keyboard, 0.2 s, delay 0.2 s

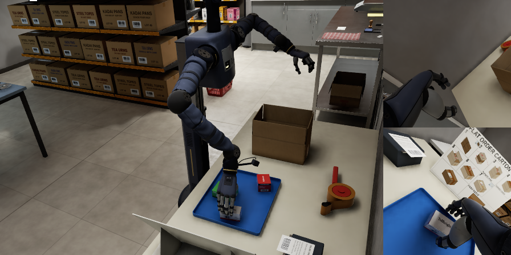R 84 960 1003, 0 100 0, -29 0 -96, 69, tips 15 7 125, 21 90 126, 4 91 126, -13 90 122, -28 90 109. L 581 674 1733, 25 94 -23, -71 34 62, 50, tips 15 -14 125, 24 -79 125, 6 -79 125, -10 -40 66, -21 -39 60. Base. Camera 1786, -4 49 87, 100 9 0

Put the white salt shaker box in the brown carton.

R> f11 x10 thumb 0 5 0 index 0 -3 1 middle 0 0 1
